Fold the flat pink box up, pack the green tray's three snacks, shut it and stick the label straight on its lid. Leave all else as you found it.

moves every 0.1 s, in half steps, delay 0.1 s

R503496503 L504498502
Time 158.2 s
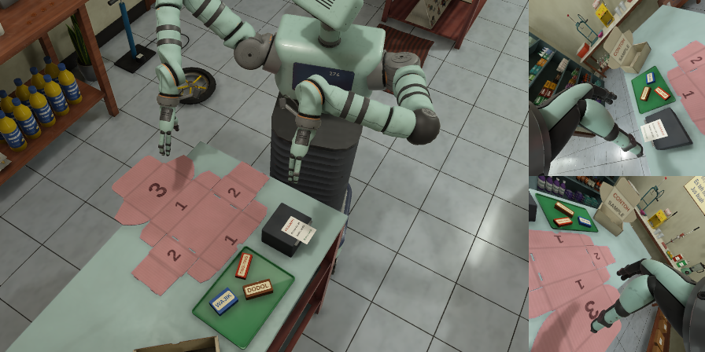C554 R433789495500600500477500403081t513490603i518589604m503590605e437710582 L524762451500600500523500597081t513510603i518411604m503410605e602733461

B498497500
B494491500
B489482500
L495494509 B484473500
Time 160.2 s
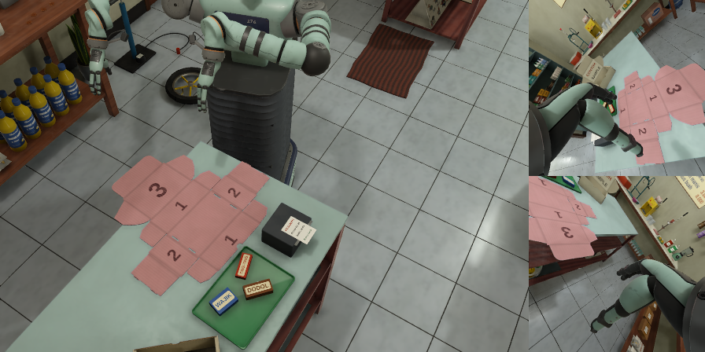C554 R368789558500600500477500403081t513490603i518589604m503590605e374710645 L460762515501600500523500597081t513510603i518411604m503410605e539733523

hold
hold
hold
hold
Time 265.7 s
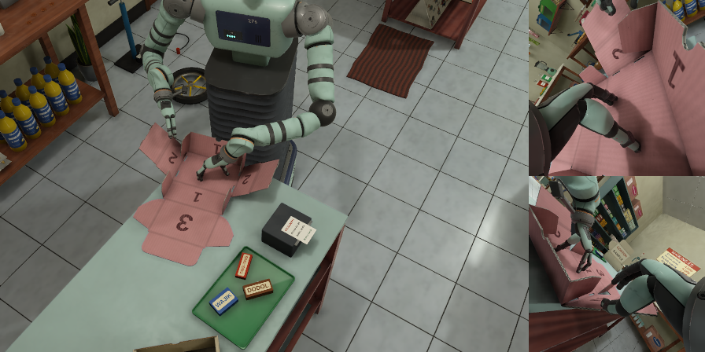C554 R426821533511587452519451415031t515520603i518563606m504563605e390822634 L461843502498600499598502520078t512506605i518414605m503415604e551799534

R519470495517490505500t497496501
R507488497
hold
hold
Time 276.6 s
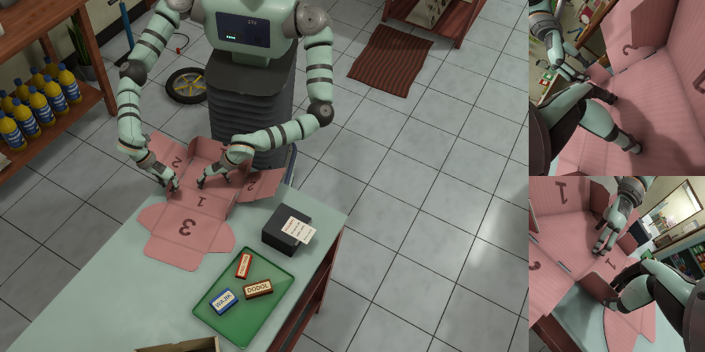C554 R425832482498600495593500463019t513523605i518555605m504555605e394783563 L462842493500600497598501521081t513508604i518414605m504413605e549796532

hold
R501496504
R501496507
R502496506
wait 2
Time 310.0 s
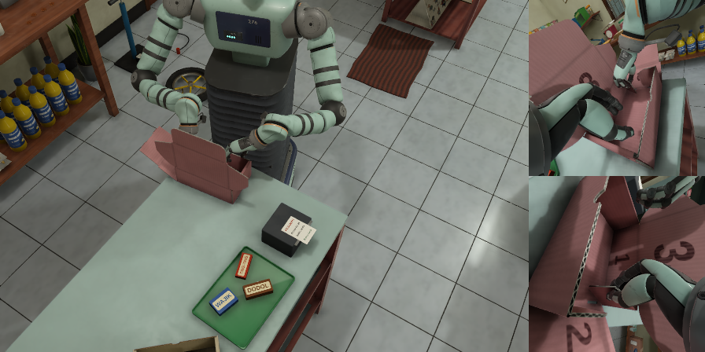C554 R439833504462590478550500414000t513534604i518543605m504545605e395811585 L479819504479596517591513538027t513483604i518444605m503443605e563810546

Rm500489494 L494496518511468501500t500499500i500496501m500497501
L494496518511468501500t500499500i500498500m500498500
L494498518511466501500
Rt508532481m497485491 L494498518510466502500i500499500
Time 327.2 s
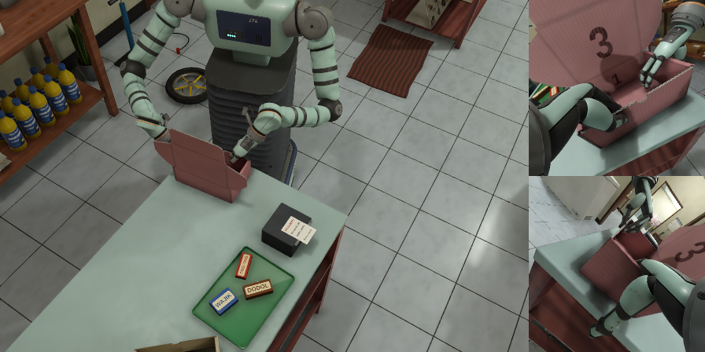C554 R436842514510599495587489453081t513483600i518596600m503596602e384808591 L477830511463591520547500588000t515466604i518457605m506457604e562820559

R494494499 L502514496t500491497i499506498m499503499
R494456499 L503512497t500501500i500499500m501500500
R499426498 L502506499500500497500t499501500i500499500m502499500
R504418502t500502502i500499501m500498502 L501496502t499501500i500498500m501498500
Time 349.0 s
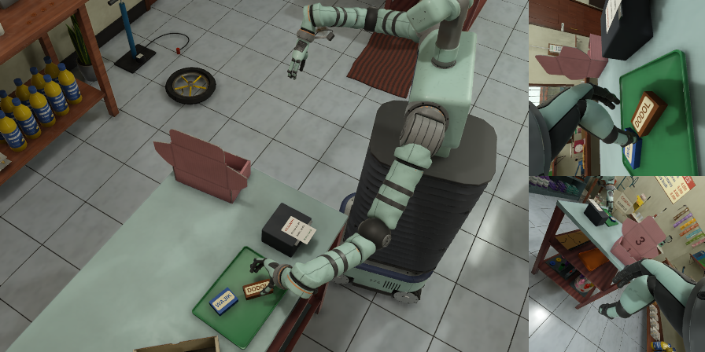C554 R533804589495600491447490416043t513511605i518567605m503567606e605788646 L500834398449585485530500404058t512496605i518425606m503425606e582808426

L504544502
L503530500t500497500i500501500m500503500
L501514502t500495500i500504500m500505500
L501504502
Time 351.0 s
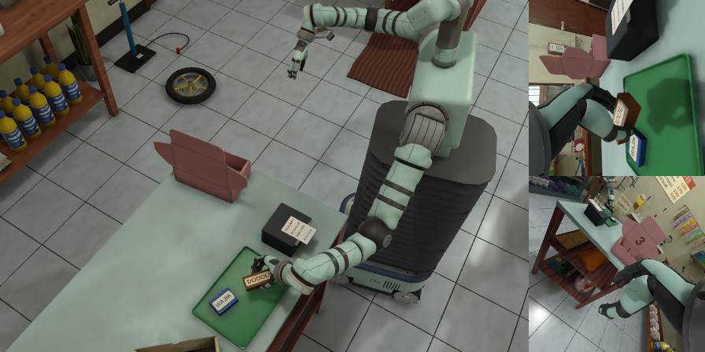C554 R533804589495600491447490416043t513511605i518567605m503567606e605788646 L500819399450585483531499405034t513485604i517439605m503439605e582804423

L494392512501488502500
L494394512501488502500e490462478
L496394514500488500500e487456477
L496392514500488500500e485450476
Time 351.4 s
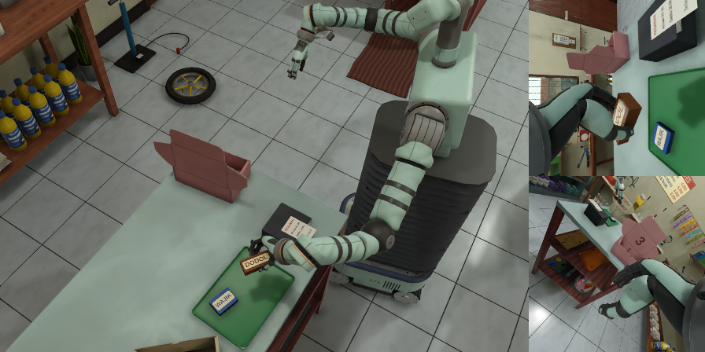C554 R533804589495600491447490416043t513511605i518567605m503567606e605788646 L499796401452585478540499409034t513486604i517440606m503439605e581795417

L496392514501486502500
L496392514501486502500
L495394517501488502500
L492398525500488500500e478434489
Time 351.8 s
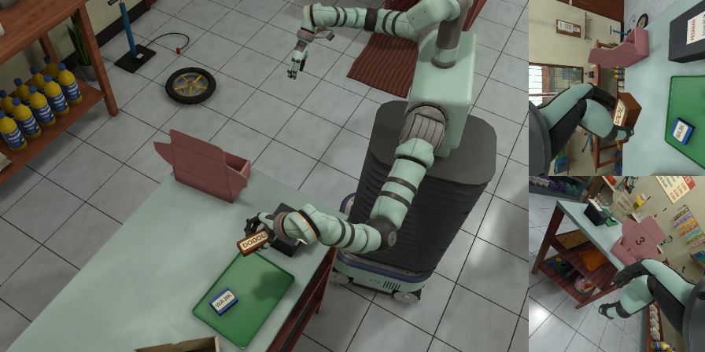C554 R533804589495600491447490416043t513511605i518567605m503567606e605788646 L497770405455585473551500414034t513486604i517440606m503439605e578781411

L486408537500488500500t499487498
L474440563501488502500
L464474586501490502500
L459492595500492503500
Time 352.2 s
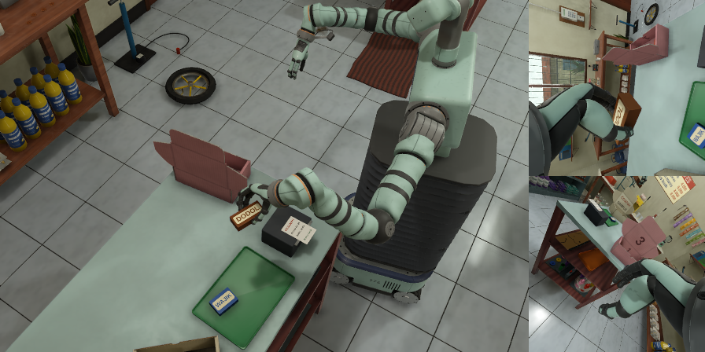C554 R533804589495600491447490416043t513511605i518567605m503567606e605788646 L491760417457585469558500418034t512486604i517440605m503439605e573771411

L457498596500492503500e460494524
L457498596501494502500e453492531
L458496598501494502500e451492535
L458496598501494502500e447490540
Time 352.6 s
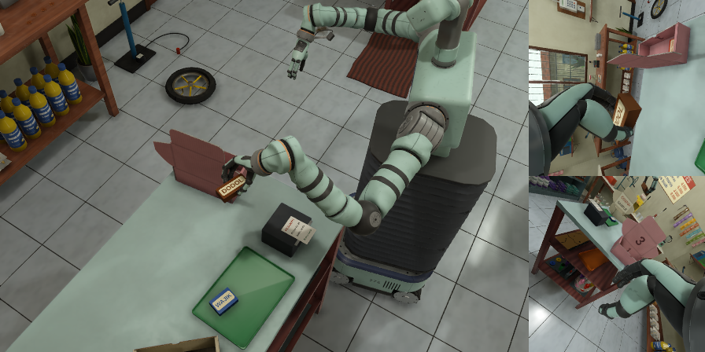C554 R533804589495600492447490416043t513511605i518567605m503567606e605788646 L481760438459585466563499422034t512486604i517440605m503439605e564769417

L460496600501494502500e444492548
L460498600501494502500e441498558
L458498598501494502500e440498566
L458496598500494503500e441498573
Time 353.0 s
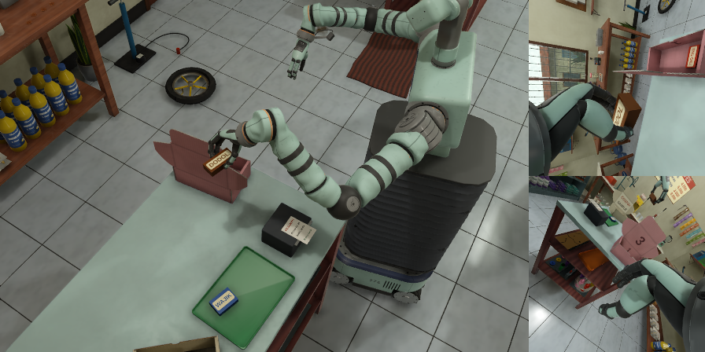C554 R533804589495600492447490416043t513511605i518567605m503567606e605787646 L471760459461585464567500426034t512486604i517440605m503439605e551767428

L462496593500494503500
L478498562
hold
L504496502500500500500
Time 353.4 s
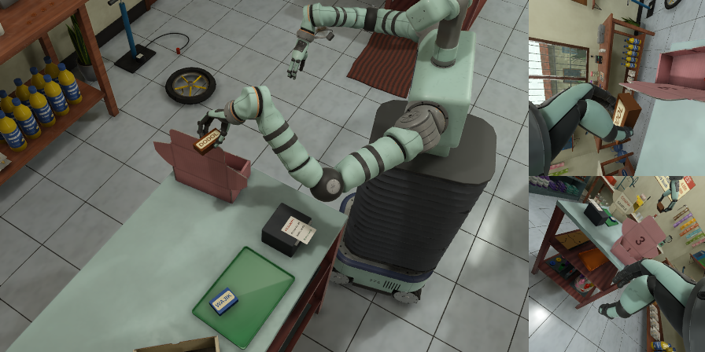C554 R533804589495600491447490416043t513511605i518567605m503567606e605788646 L465760472462585463570500428034t512486604i517440605m503439605e545766438

hold
hold
hold
hold
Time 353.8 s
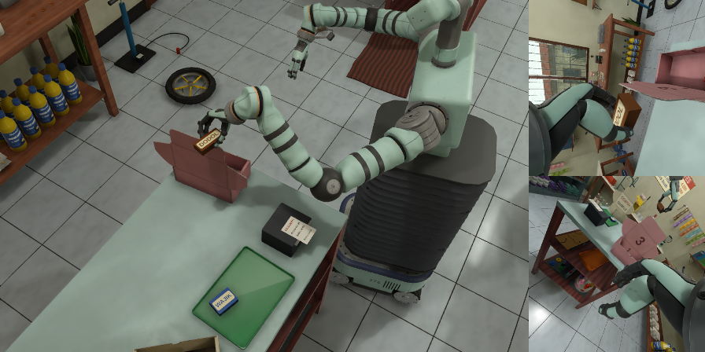C554 R533804589495600491447490416043t513511605i518567605m503567606e605788646 L465760472462585463570500428034t512486604i517440605m503439605e544766438

L503498503
hold
hold
L503496500
hold
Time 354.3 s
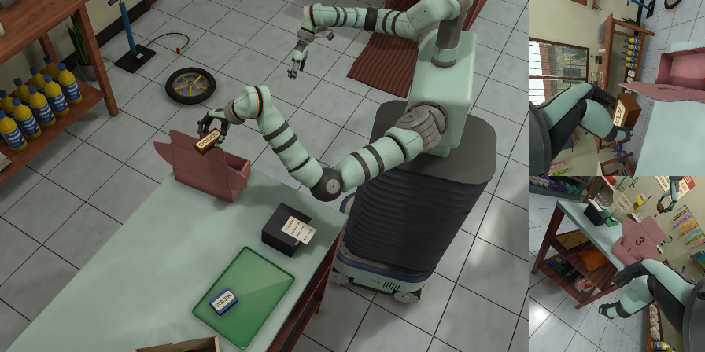C554 R533804589495600491447490416043t513511605i518567605m503567606e605788646 L465760472462585463570500428034t512486604i517440605m503439605e544766438

Lt501487498i500507498m500506498
L493496523500498500500
L474496563500496500500
L461496591501494502500
L458496601500492503500
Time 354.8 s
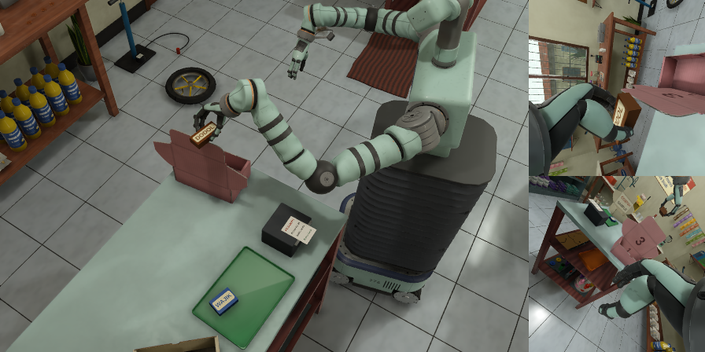C554 R533804589495600492447490416043t513511605i518567605m503567606e605788646 L459760483464585462572500431033t512486604i517440605m503440605e539764449

L463510591498490501500
L471538575500488500500
L479566553501486502500
L488586530500486503500
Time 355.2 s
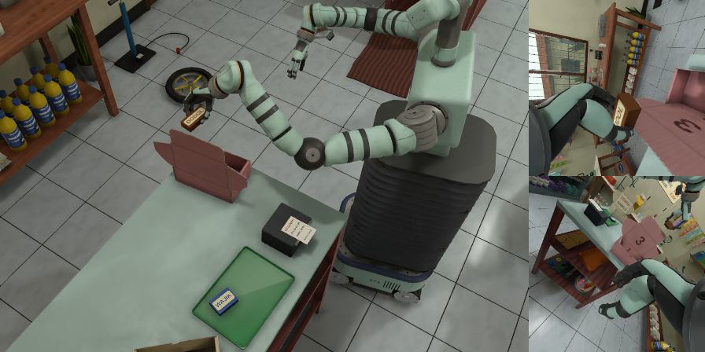C554 R533804589495600491447490416043t513511605i518567605m503567606e605788646 L452769500468585458578499438033t512486604i517440605m503440605e535765463

L495598517501486502500
L497602513501486502500
L496602514501486502500
L496600514500486500500
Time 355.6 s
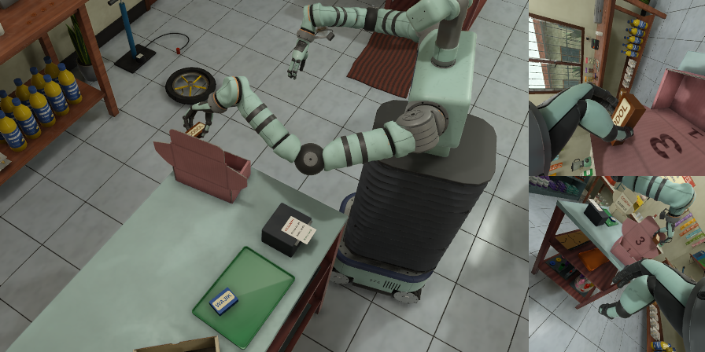C554 R533804589495600491447490416043t513511605i518567605m503567606e606788646 L450792503472585455585500447033t512486604i517440605m503440605e537776466

L497598513500486500500
L497598513500486500500
L498600510500490500500
L499600506500494500500
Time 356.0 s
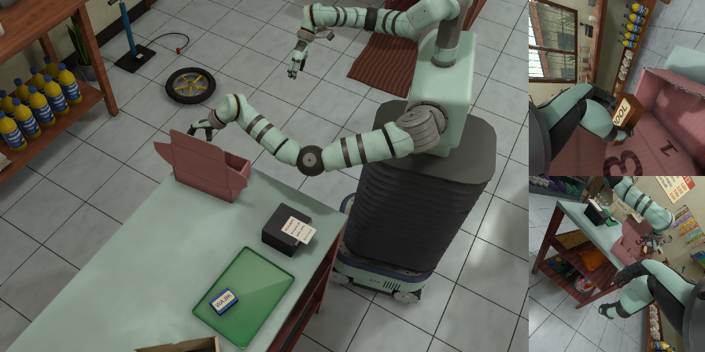C554 R533804589495600491447490416043t513511605i518567605m503567606e606788646 L449815506477585452590499456033t512486604i517440605m503440605e539784472

L501600502
L503598500
L504582499500500503500
L504552499
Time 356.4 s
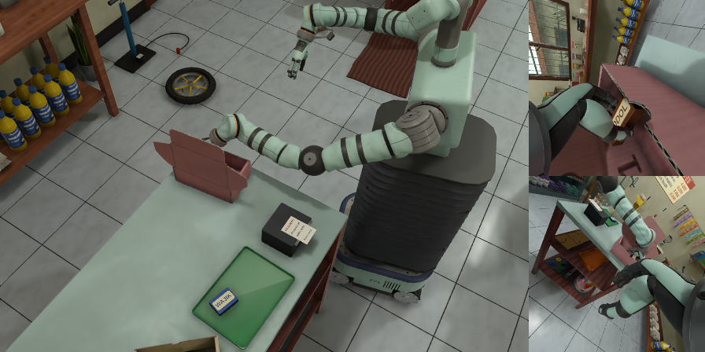C554 R533804589495600491447490416043t513511605i518567605m503567606e606788646 L449837506477585452590500457033t512486604i517440605m503440605e541790477

L504524499t500493499i500503499m500503499
L504508499t500499500i500500501m500501500
Lt500501500i500499500m500499500
Lt500502500i500499500m500498500
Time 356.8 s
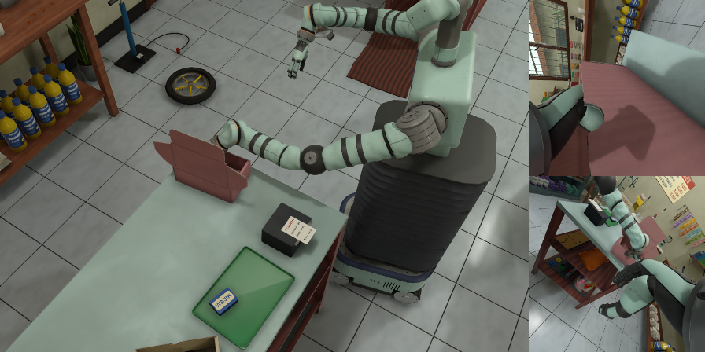C554 R533804589495600491447490416043t513511605i518567605m503567606e606788646 L449841506477584452590500457037t512488605i517438605m503438605e542791478

Lt500502500i500498500m500498500
L506496498t500503500i500497500m500497500
Lt500503500i500495500m500495500
L505496496t500501500m501495500
Li500497500
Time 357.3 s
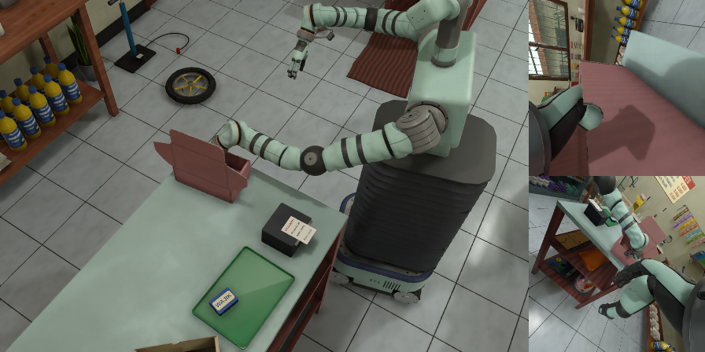C554 R533804589495599491447490416043t513511605i518567605m503567606e606788646 L449841506477584452590500457044t512490605i518434605m503434605e542791478

hold
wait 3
L505496496
hold
Lt501499500
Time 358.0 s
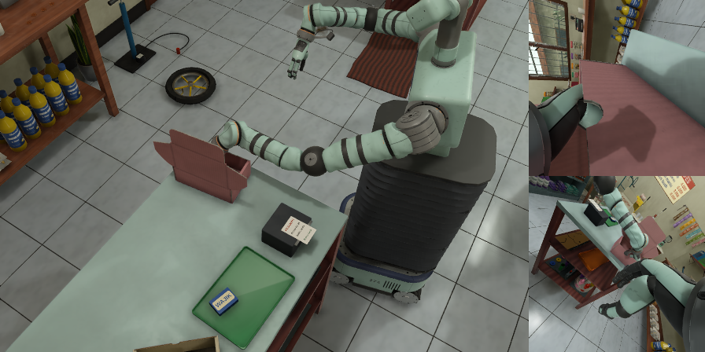C554 R533804589495599491447490416043t513511605i518567605m503567606e606788646 L449841506477584452590500457045t512490605i518432605m503432605e542791477

hold
hold
L503462500
L503430500e489480483
L504422499
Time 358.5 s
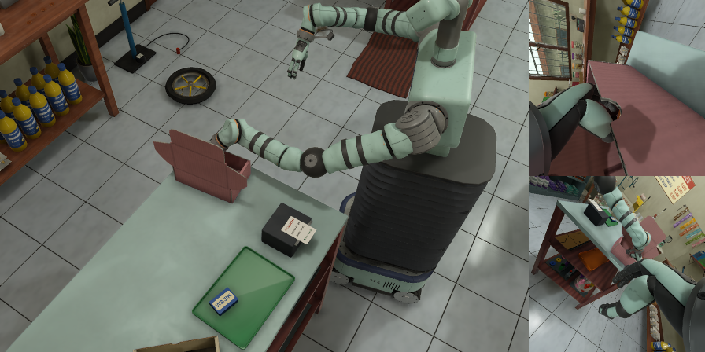C554 R533804589495599491447490416043t513511605i518567605m503567606e606788646 L449832506477584452590500457045t513489605i518432605m504432605e541789474

L504422499
L502420499
L502420499502498499500t500503500i500497500m500497500
L504410492506490498500t500508500i500491500m500492500
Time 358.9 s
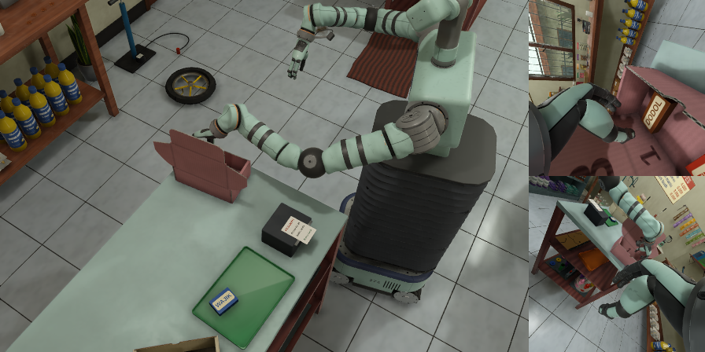C554 R533804589495600491447490416043t513511605i518567605m503567606e605788646 L449817506477585452590500457046t513490605i518432605m503431605e539785472

L504398486512482496500t500514500i500486500m500487500
L505392483515480496500t500517499i500484499m500484499
L505390483515478496500t500513499i500488499m500487500
L505392483515478496500i500493499e483440514
